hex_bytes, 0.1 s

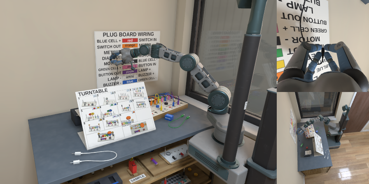R -171 246 1397, -85 33 41, -51 -71 -49, 17, tips 0 -18 158, 18 0 157, 0 18 156, -18 0 156. Base. Camera 610, 1 33 94, 100 -2 0

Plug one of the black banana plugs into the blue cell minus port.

8827557DD87385E81EFBA800800800800800800800800800800800800800800800
